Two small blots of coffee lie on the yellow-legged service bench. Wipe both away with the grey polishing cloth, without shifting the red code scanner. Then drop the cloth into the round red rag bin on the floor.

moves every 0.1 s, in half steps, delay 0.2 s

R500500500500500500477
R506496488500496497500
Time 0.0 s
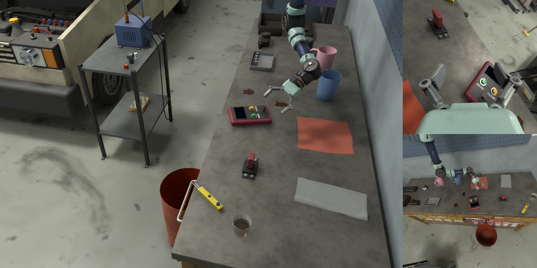C540 R576717557425552459437462568096e609662652

R515492470501492494500
R526484443501486492500
R534476420501480487500
R542472407501476484500
R546472399503476483500
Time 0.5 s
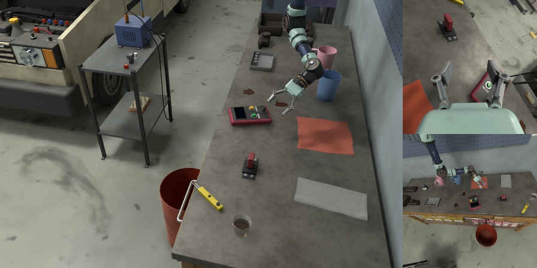C540 R580715549430555455431465563073e609662649

R547470396503478483500
R545470397505478482500
R547470401506480484500
R547470401506482484500
R547470401505484482500
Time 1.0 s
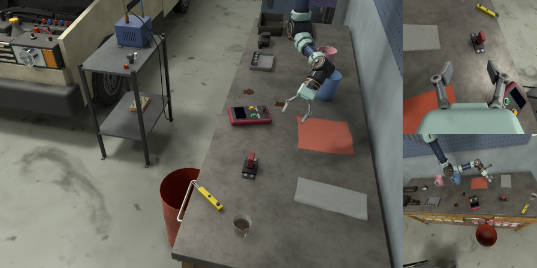C540 R592707522450566444415474546073e611663632

R546470399505484482500
R546470399506484484500
R546470402508486484500
R546470399507486483500
R546470399507488483500
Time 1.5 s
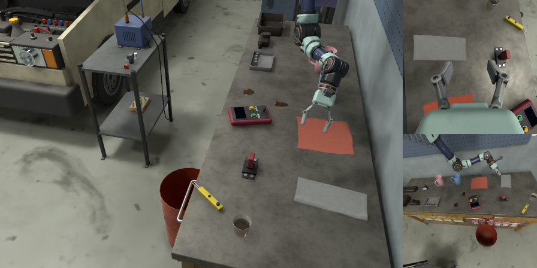C540 R604699495468575442407485532073e614658608

R544472406508488484500
R545468405507488485500
R538474419505490487500
R528482439505494489500
R515492465
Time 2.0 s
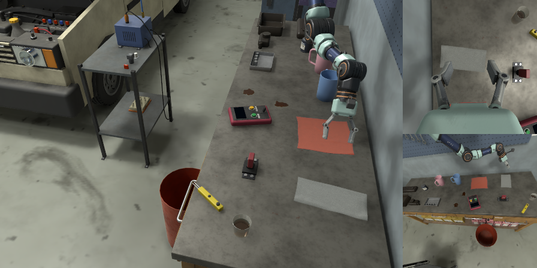C540 R616691469485582445402496521073e617642580

R505496487500498497500
hold
hold
hold
R500504500
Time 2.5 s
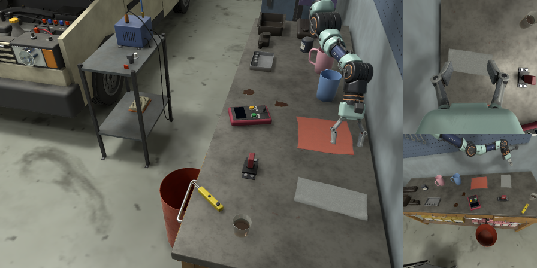C540 R619689462489583446402500519073e618632570

R500510500e502508499
R500518500e502520499
R501530502e500532500
R500538500e500536500
R500546500e500536497
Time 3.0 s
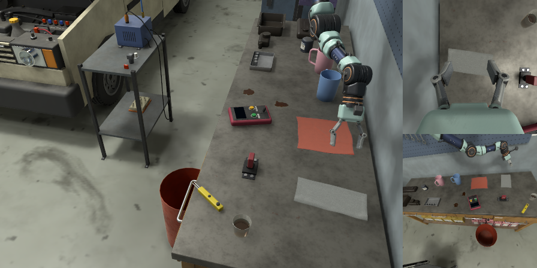C540 R619693462489583446402500519073e618634570

R500548500e500536497
R500544500e500538497
R500538500e500540500
R500538500e500538500
R500538500e500538500
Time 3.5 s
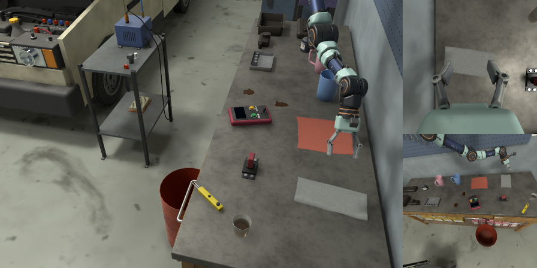C540 R619705462489583446402500519073e618646569

R500536500e500538500
R500536500e500538500
R500536500e500538500
R500536500e500538500
R500538500e499538498
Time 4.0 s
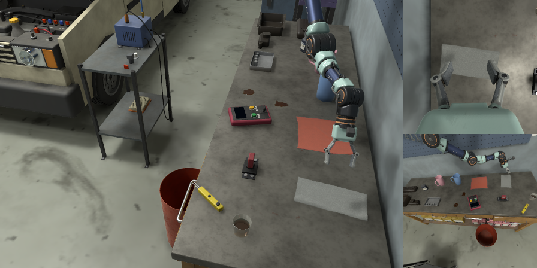C540 R619715463490583446402500519073e618656569

R500538500e499538498
R500538500e500538500
R500538500e500538500
R500538500e500538500
R500536500e500540500
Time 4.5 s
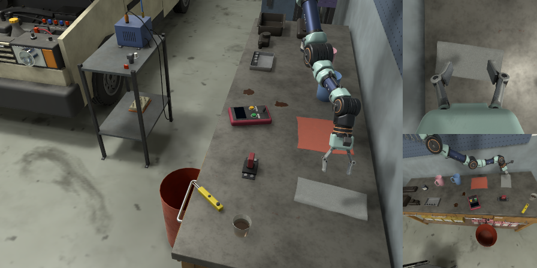C540 R619726463490583446402500519073e618666569

R500538500e500540500
R500538500e500540500
R500538500e500540500
R500540500e499538498
R500540500e499538498
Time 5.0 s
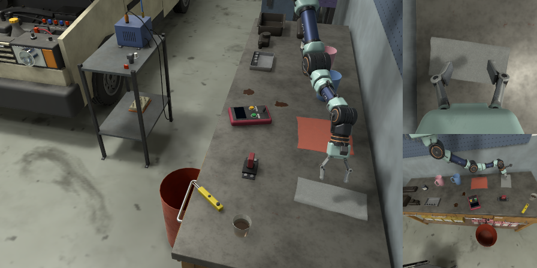C540 R619735463490583446402500519073e618674569

R500538500e500540500
R500536500e500540500
R500540500e500538500
R500538500e500540500
R500528500e500542500
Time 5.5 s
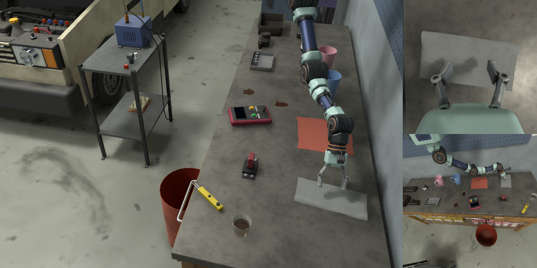C540 R619746463490583446402500519073e618687569

R500518500e500532500
R500510500e500516500
Re500502500
hold
hold
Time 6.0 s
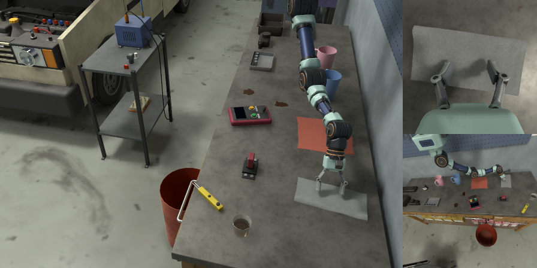C540 R619751462490583446402500519073e618693570

hold
hold
R500504500
R500508500
R500512500
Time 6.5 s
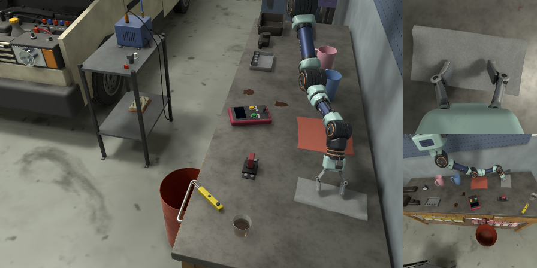C540 R619751463490583446402500519073e618693570

R500512500
R500512500
R500512500
R500500503
hold
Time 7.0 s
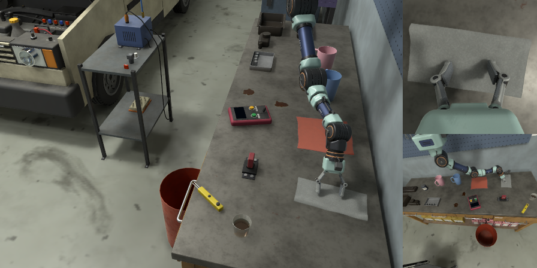C540 R619753462490583445402500519074e618692569

hold
hold
hold
hold
R500502500
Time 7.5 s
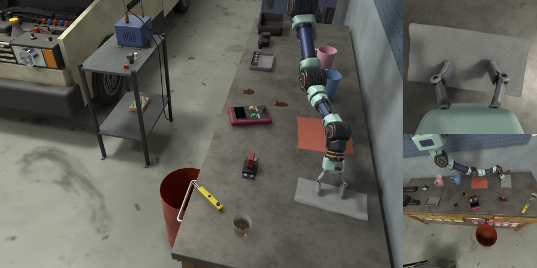C540 R619753463490583446402500519073e618693569

R500504500500500500490
R501502502500500500490
R501500504500500500490
R500500507503500500490
R500500507503500500490
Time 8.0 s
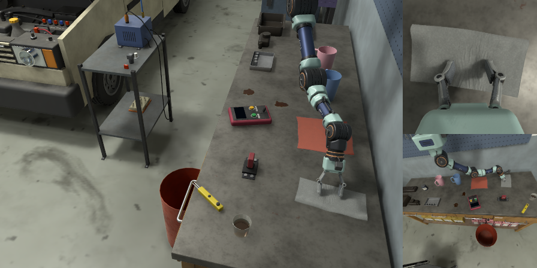C540 R619752463490583446402500519063e618693570

R501500504500500500490
R501502504500500500490
R500502507500500500490
R500504507500500500490
R500504507500500500490
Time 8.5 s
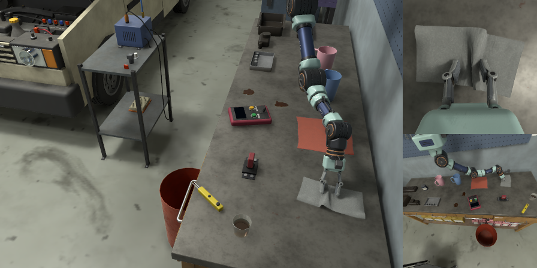C540 R620752463490584446402500519042e618694570

R501506504500500500490
R501506504503500500490
R501506504503500500490
R500506503500500500490
R500506503500500500493
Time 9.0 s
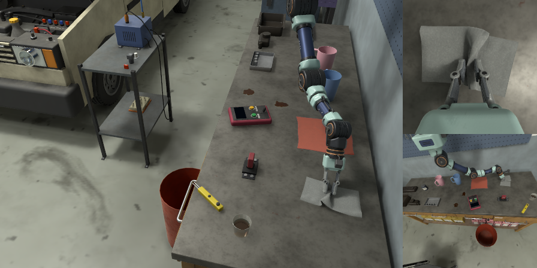C540 R620751464490584446402500519015e618695571

R500504503
R500490503
R498470504
R498440501500502500500
R498416501
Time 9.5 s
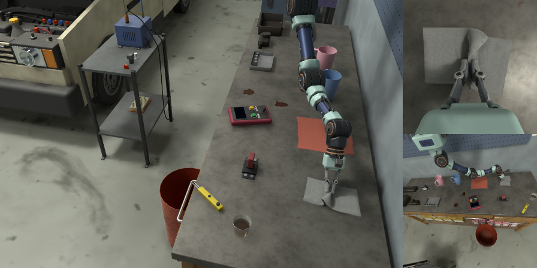C540 R620750465490584446402500519007e618696572

R500400503502504499500
R498396504
R496396508501504502500
R492402513
R493422515503502500500
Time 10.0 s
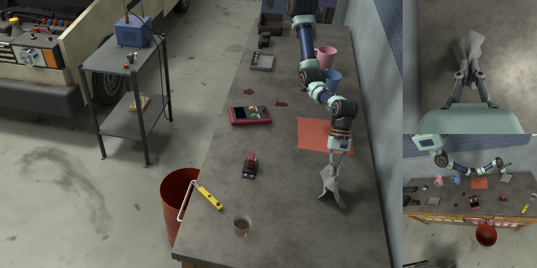C540 R619723466488584447402500521007e618695571

R492442513502502499500
R496468508
hold
R500498500
hold
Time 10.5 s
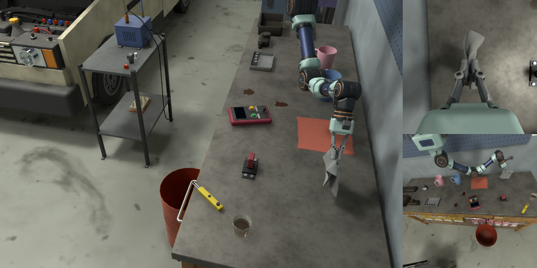C540 R618711469488584447403500523007e618693569

hold
B498499500
B493498500
B485496500
B476493500
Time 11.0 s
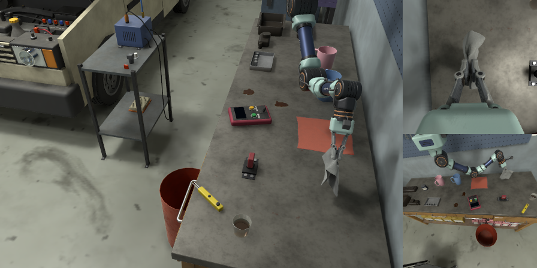C540 R618711469488584447403500523007e618693570

B469490500
B461487500
B455486500
B448484500
B444483500
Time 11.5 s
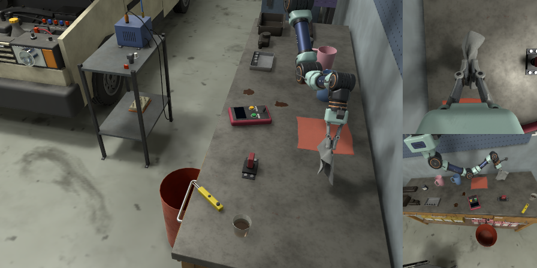C540 R617710485488584447403500523007e617693583

B439481500
B436480500
B432479500
B432479500
B431478500
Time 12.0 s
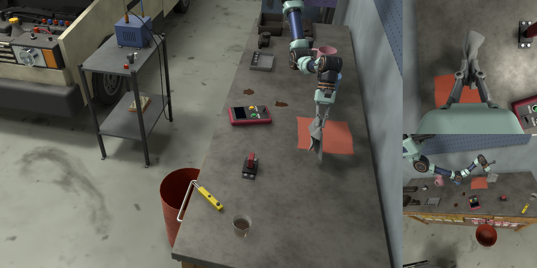C540 R615711519488584448403500523007e616693615

B432479500
B431479500
B435480500
B439480500
B442481500
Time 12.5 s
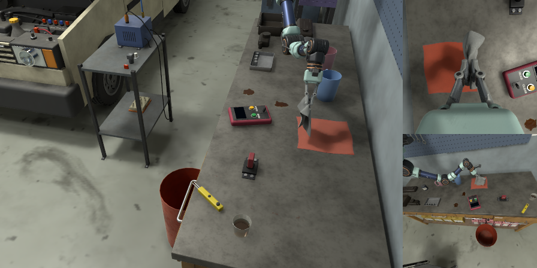C540 R614711557488584448403500523007e614693654

B447483500
B453486500
B458488500
B466490500
B474492500
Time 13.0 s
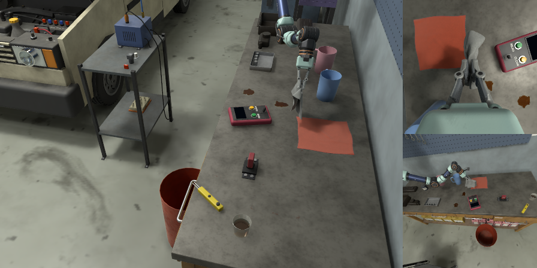C540 R612711587488584447403500523007e612693685

B481494500
B488496500
hold
hold
hold
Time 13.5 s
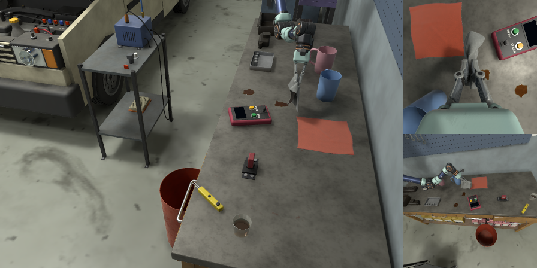C540 R612711599488584447403500523007e612693699

hold
hold
R499518508
R495542518
R493572525
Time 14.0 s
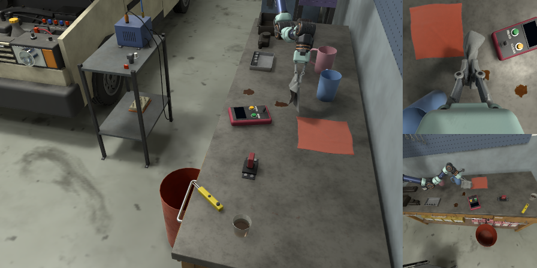C540 R612711599488584447403500523007e612693699

R493592525500502500500
R497606520
R498608511
R499596506
R499578506
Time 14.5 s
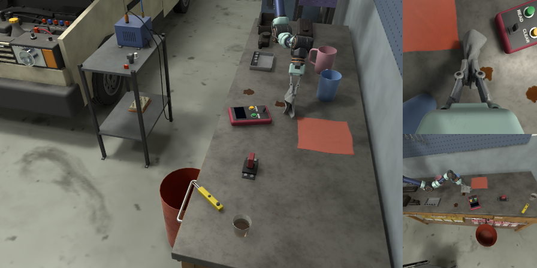C540 R610733604487584448403500524007e611702707

R500554503500500500500
R501536502
R500518500
hold
hold
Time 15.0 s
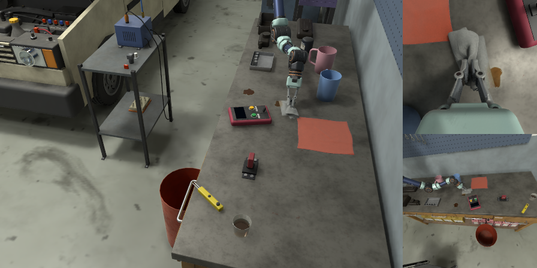C540 R610749605487584448403500524007e610705711

hold
R494502499
R480504497500502500500
R466504500500506500500
R454504511500508500500
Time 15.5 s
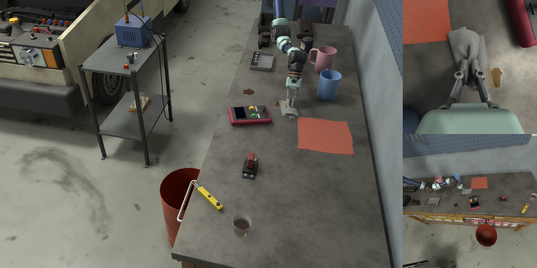C540 R608750605487584448403500524007e609705711

R447506525502510499500
R442506539503510500500
R445506544503510500500
R453506548503510500500
R468506545503508500500
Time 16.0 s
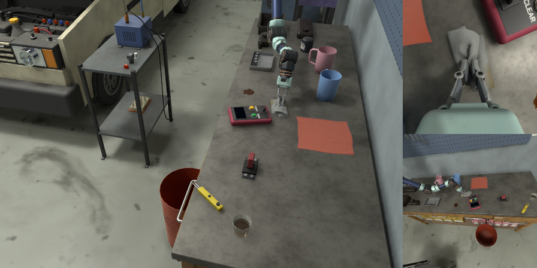C540 R597750610484585450405500531007e606707715

R483508541
R502506530
R518506522503498500500
R533508506502494499500
R547506491502490499500
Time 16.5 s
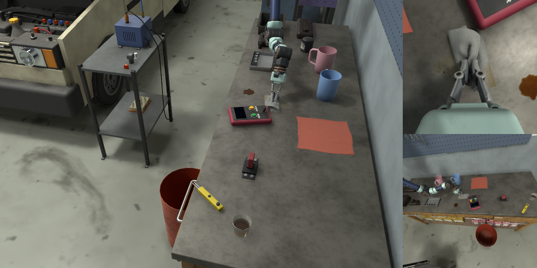C540 R592750620482585451406500534007e604713724

R557506477500490500500
R561506465500490500500
R554506459500490500500
R548506457499490498500
R534506459
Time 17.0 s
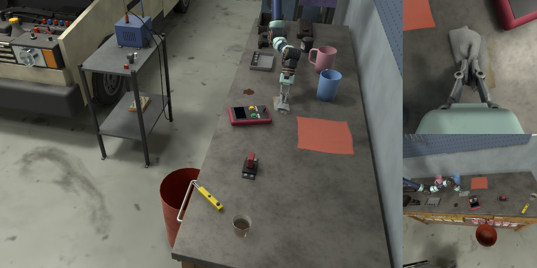C540 R605750613486585449404499526007e608710718

R518504463499496498500
R501504480500500500500
R482506503500502500500
R464506525502506499500
R448506541502510499500
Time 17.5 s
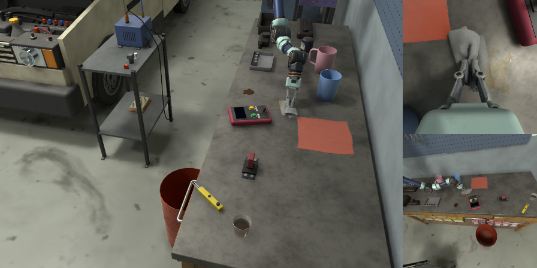C540 R609750606487585448403500524007e610705712

R440506547502512499500
R439506548503512500500
R437508549503512500500
R437508549503512500500
R438506551503514500500
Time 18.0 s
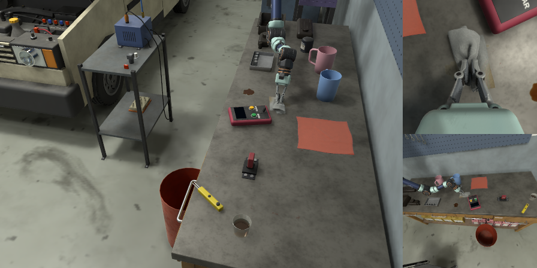C540 R596750616483585450405501532007e605711720

R440506550503514500500
R437508549503514500500
R435508550503514500500
R437506549503514500500
R440508550503516500500
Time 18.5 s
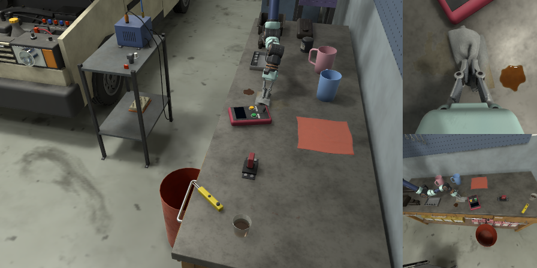C540 R578750629478585453410501544007e600717731

R435508550503516500500
R438506551503516500500
R438506551504516499500
R440508550503516500500
R443506545503516500500
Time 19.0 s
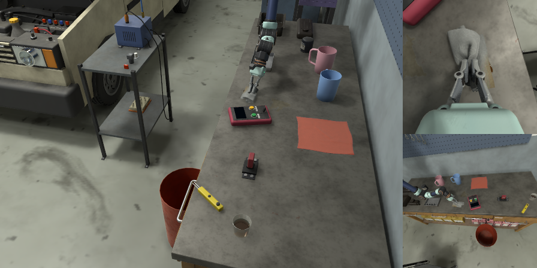C540 R563750640473586457416501555006e598719737

R453506538503514500500
R468508517
R484506492
R499506471501498502495
R517506459501494502500
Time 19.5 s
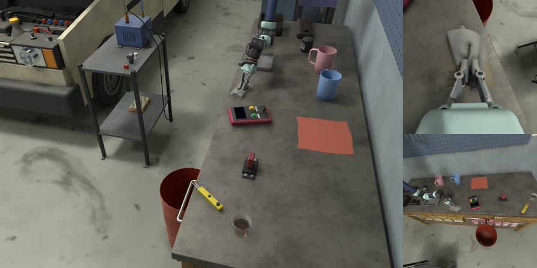C540 R552750648469586460422501563006e596720741

R535506456500490500500
R546506458500488500500
R552504463499488498500
R555506474499488498500
R551506486500488500500
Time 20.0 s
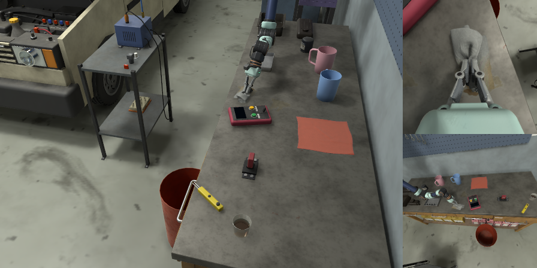C540 R559750638470586459418499557004e596718734

R544506501502490499500
R534506513
R517506527
R500506539502502499500
R483506546502506499500
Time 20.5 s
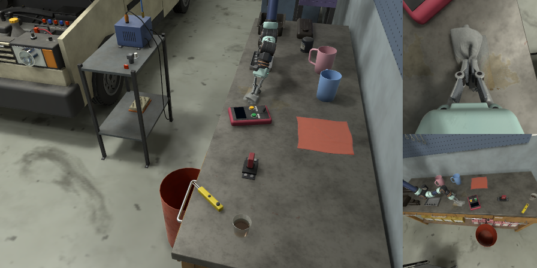C540 R569750636474586456414500551004e599718735

R469506546502510499500
R456506545503512498500
R449506538503514500500
R446506531503514500500
R451506517503512500500
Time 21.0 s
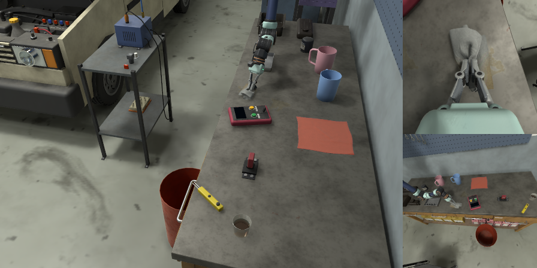C540 R563750647472586458418501557004e599720742

R456506504501510502500
R468506496
hold
hold
hold
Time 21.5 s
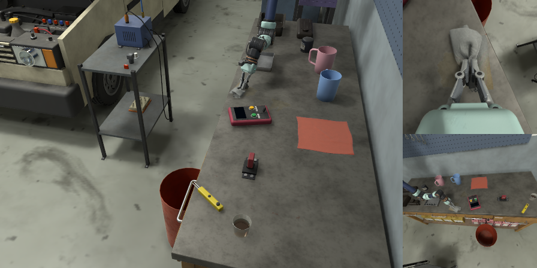C540 R552750649468586461423500563004e596720742

R497490502
R494472502500502500500
R491446501500504500500
R490424502
R483412504500504500500
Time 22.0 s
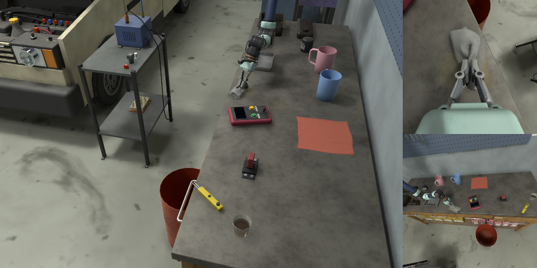C540 R551747650468586461423500564004e596720741

R474408508502506499500
R464410511503510500500
R454414515501512502500
R448424520500514500500
R445436519500514500500
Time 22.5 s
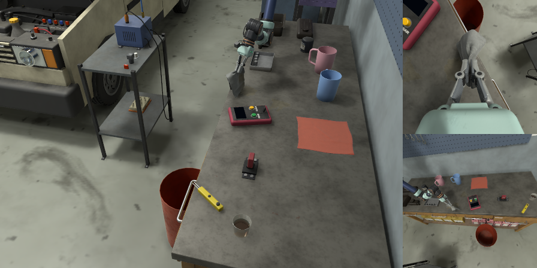C540 R545724652466586463427500568004e591716733

R453454516501512502500
R465470513501508502500
R483486507
R494496502500502500500
R500500500500502500500
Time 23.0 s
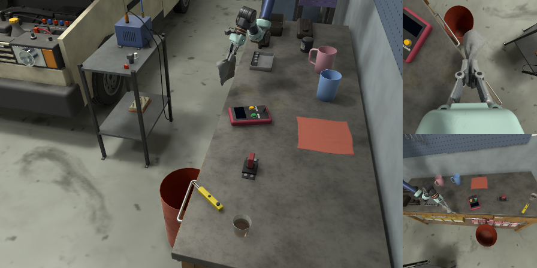C540 R533711656462586466433500574004e583711726

hold
hold
hold
hold
hold
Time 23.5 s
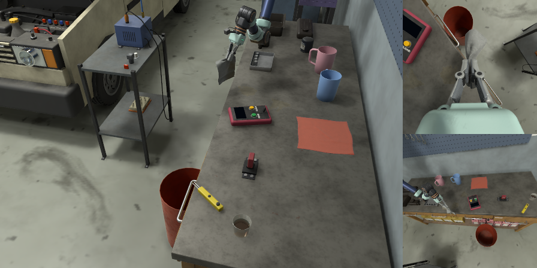C540 R533711656462586467434500575004e583711726

hold
hold
hold
hold
B501499501
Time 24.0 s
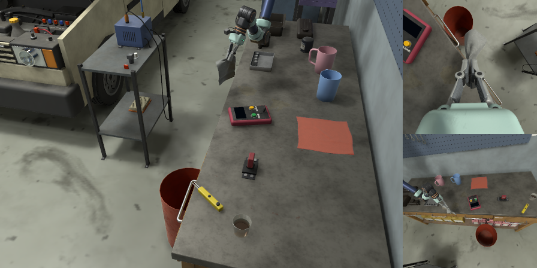C540 R533711656462586467434500575004e583711726

B503495503
B505488506
B508481509
B512474513
B515467517
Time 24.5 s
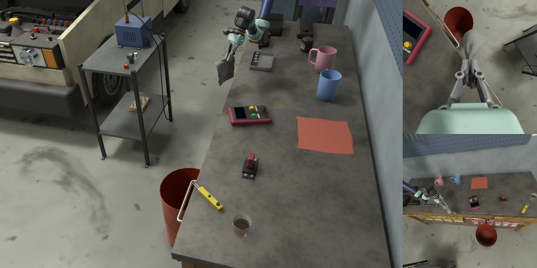C540 R530711654463586466433500574004e579711725

B518461520
B520456523
B522452525
B524447528
B526444529
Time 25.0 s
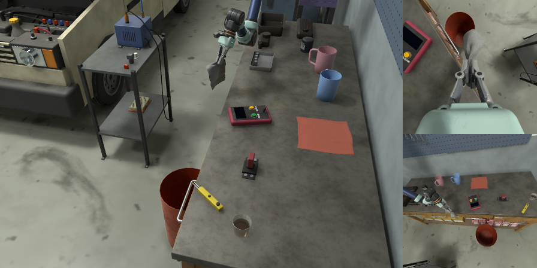C540 R516711644465586463427500569004e559711718

B528440532
B529438532
B530435534
B532433535
B531434534
